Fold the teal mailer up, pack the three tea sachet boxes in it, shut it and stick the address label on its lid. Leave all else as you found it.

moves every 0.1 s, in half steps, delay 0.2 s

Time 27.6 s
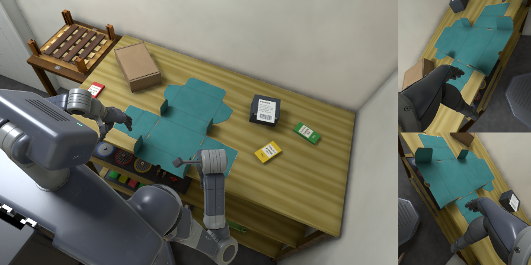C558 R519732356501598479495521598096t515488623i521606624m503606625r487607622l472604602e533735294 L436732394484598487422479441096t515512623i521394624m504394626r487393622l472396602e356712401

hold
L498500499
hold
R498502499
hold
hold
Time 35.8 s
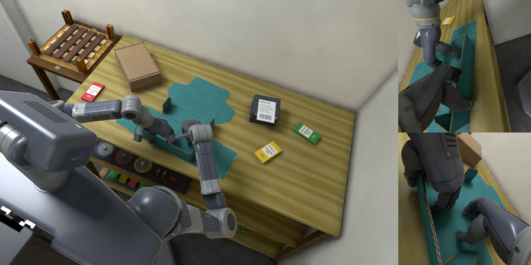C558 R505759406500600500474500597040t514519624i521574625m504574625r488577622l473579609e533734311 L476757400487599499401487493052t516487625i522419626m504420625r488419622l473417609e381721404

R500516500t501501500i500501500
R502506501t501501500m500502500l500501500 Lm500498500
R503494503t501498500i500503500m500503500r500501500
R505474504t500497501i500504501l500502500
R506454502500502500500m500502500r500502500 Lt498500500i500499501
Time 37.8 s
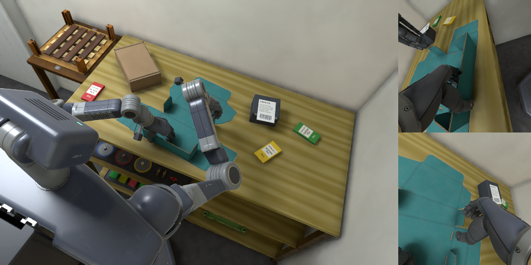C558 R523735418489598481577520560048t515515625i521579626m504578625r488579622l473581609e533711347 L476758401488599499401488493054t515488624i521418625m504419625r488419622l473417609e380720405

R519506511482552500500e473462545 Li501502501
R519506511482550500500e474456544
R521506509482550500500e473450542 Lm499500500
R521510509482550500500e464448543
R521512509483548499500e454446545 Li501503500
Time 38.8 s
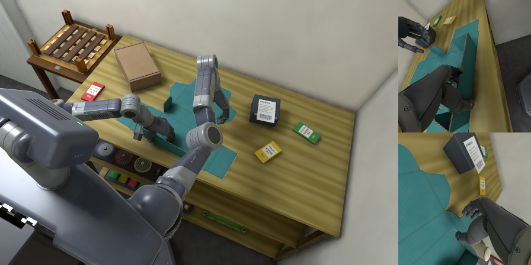C558 R531740423467590471593527476048t515515625i521579626m504578625r488579622l473581609e516692366 L476758401488599499401488492053t515487624i521419625m504420625r488419622l473417609e380720405

hold
hold
hold
R500502497
hold
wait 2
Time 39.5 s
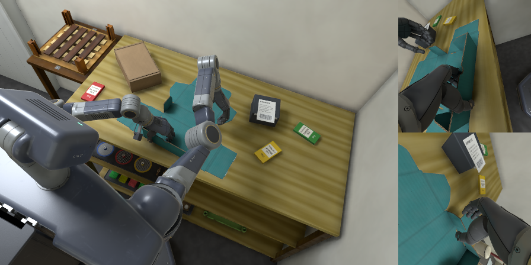C558 R531741423466589471593527476048t515515625i521579626m504578625r488579622l473581609e517692366 L476758401488599499401488492053t515487624i521419625m504420625r488419622l473417609e380720405

R498508496500502500500
R498518496 Li500503500
R500530497500502500500 Lt499498500
R500536497501504498500 Li500503501
R498532496
R500524497
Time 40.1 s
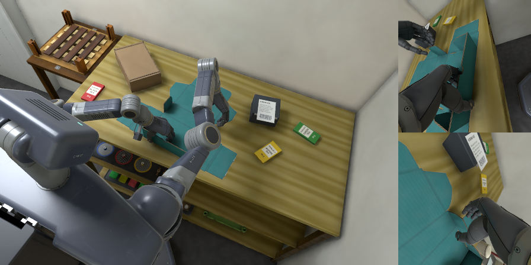C558 R531746423466589471593527475048t515515625i521579626m504578625r488579622l473581609e516694366 L476758401488599499401488492053t515487624i521419625m504420625r488419622l473417609e380720405

R500512497
hold
hold
hold
Rt500505500i500494500m500496501r500495500l500495500
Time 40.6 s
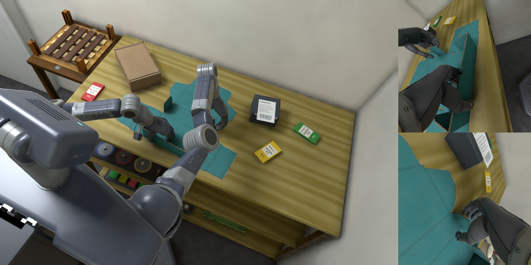C558 R531750423466590472593527474048t515515625i521579626m504578625r488579622l473581609e515696366 L476757401489599499401489493052t515487624i521420626m504420625r488419622l473417609e380721405

Lt499499500i500502499
Rt500505500i500493499m500495500r500495500l500495500
Rt500505500i500493500m500494500r500495500l500495500
Rt500504500i500494500m500494500r500495500l500495500
Rt500504500i500495500m500495500r500495500l500495500
R500500497t500505500i500494500m500494500r500495500l500495500
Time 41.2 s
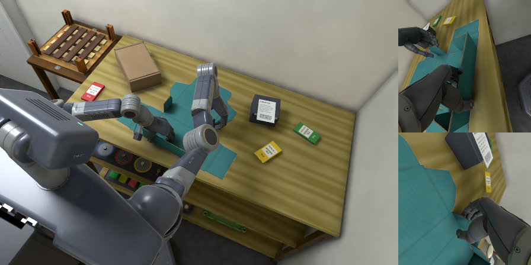C558 R531750423466590472593527474032t515522625i521568626m504570626r488571622l473573609e515696366 L476758401488599499401488493053t515487624i521419625m504420625r488419622l473417609e380721405

Rt500505500i500494500m500494500r500495500l500495500 Lm501499501
Rt500505500i500494500m500494500r500495500l500495500
Rt500505500i500493500m500494500r500495500l500495500 Li501503501
Rt500505500i500493500m500494500r500495500l500495500
Rt500505500i500493500m500494500r500495500l500495500 Lt499500501i500503501
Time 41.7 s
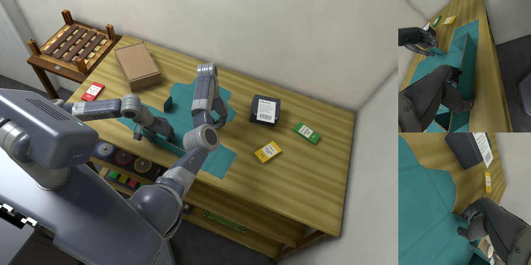C558 R531750423466590472593527474017t515529625i521560626m504561626r488563622l472565609e515696366 L476758401488599499401488493053t515487624i521419625m504420625r488419622l473417609e380720405

Rt500505499i500492499m500494499r500495500l500495500
Rt500506500i500497499m500494500r500494500l500495500
Rt500502500i500496499m500499500r500493500l500494500 Lt499498500m500499500
Rt501517494i499488495m500497498r500491500l500491500 Lt500500499i500502500m499500500r500503500l500502500
Rt504532484i498478490m500493495 Lt501495499i500503499m500502499r500507500l500506500
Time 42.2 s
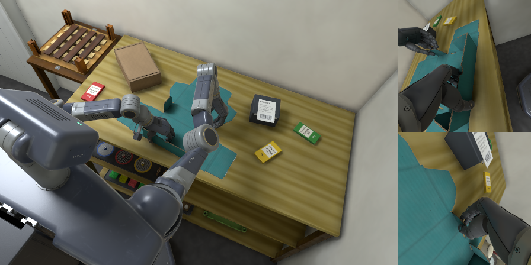C558 R531750423466590472593527474005t515534625i522556626m504553626r488555622l472557609e515696366 L476757401489599499401489493054t514488625i521419626m504419626r488419622l473417609e380721405

Rt506541476i497472485m501490494 Lt501491499i500505499m500503499r500506500
Rt505536479i497471485l501499500 Lt500493500i500504500
Rt505536479i498469484m501492496r500499500l501499500 Lt500498500i500502500m500501500
Rm500491495 Lt499501500m500499500
Rl500499500 Lt499502500i501500500
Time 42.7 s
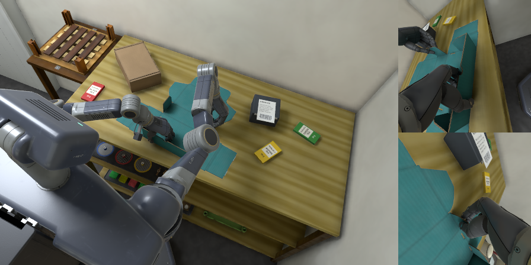C558 R532750422467590472593526473000t516540623i521555626m505551623r488548622l473550609e515696366 L476758401488599499401488493048t516484624i520421625m504422625r488425622l473423609e380721405

Rt504535480 Lt499502500
hold
Lt499501500
Lt499501500i501499501
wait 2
Lt499501500
hold
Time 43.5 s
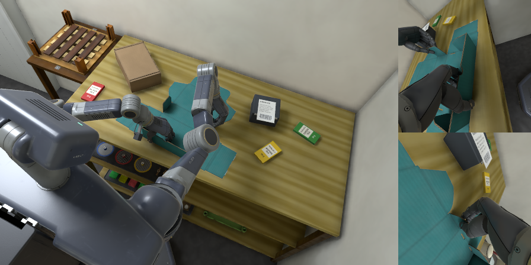C558 R532750423467590472593526473000t516541623i521555627m504550623r488547622l472549609e515696366 L476758401488599499401488492052t516488624i521421625m504421625r488425622l473423609e380720405

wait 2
Rt504534480m501490494
R494500498
R494498495507500498500
R491492490516500493500
R488488483523500488500
R487486479527500486500
R485486477531498484500t503533481i497469483
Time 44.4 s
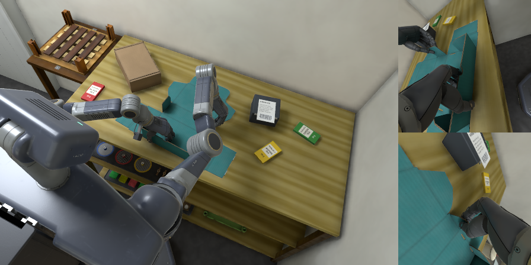C558 R531749422471593479594524475000t516541623i521555626m505550623r488547622l472549609e522704360 L476758401488599499401488493053t516489624i521422625m504421625r488425622l473423609e380720405

R485488474533498483500
R483488473533500483500e524542450
R482490472533500483500
R481494473533500483500
R482496475531500484500
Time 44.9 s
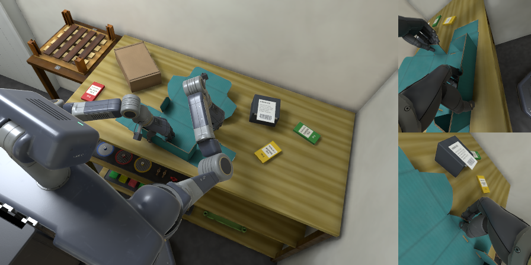C558 R529746417488599508597513481000t517541623i521555627m505550623r488547622l472549609e530716346 L476758401488599499401488493053t516490624i521423625m504421625r488425622l473423609e380720405

R482498475530498483500
R482500472531498482500
R482500472534498481500e503536450
R481502473533498483500e501532449
R482506475533500483500e495532449
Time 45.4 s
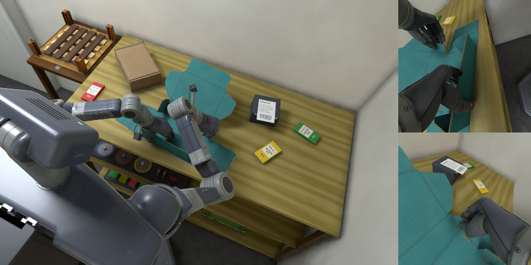C558 R526746412505593536599501483000t517541623i521555627m505550623r488547622l472549609e531727332 L476758401488599498401488493052t515490624i521423625m504421625r488425622l473423609e380720405

R482508475533500483500e494532448
R482510475531498482500
R484512476532498480500t502532482m500489494
R484514476533498483500
R485516477530498483500
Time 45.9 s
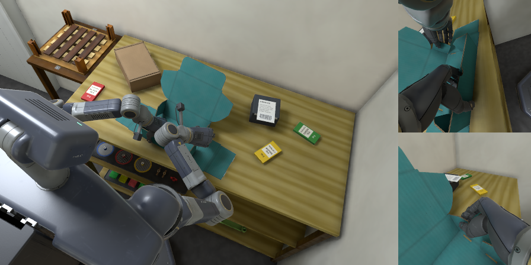C558 R523746406520576562598489482000t517541623i521555626m505550623r488547622l472549609e529735318 L476758401488599498401488493052t515490624i521424625m504421625r488425622l473423609e380720405

R485518480530498483500e483522449
R486518483526498485500e473526451
R489516485523498488500e472524456
R489516488520498488500e478516466
R491514490517500488500
